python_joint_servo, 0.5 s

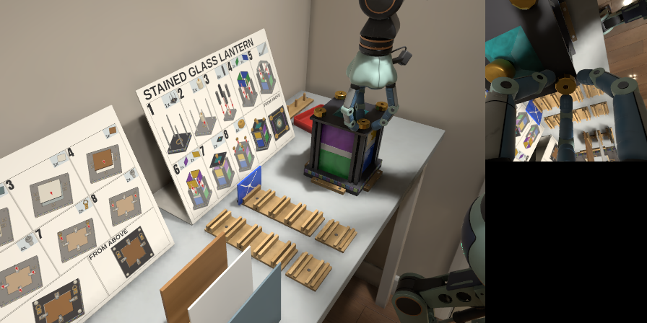R joints -2 -7 132 0 45 -118, 290 8 962, 0 0 -100, -49 87 0, 32, tips 0 -24 146, 21 12 146, -21 12 146. Torso joints 216. Base. Camera 158 774 1396, 39 -71 -58, -89 -46 -3
arm.servo_j([-0.026, -0.127, 2.311, -0.007, 0.784, -2.051])
arm.gripper.move(0.032)
arm.move_thumb(0.000, -0.024, 0.146)
arm.move_index(0.021, 0.012, 0.146)
arm.move_middle(-0.021, 0.012, 0.146)
torso.move(0.216)
base.move(0.000, 0.000, 0.000)

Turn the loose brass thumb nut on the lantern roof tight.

arm.servo_j([-0.027, -0.127, 2.310, -0.009, 0.785, -2.894])
arm.gripper.move(0.024)
arm.move_thumb(0.000, -0.020, 0.146)
arm.move_index(0.017, 0.010, 0.146)
arm.move_middle(-0.016, 0.009, 0.146)
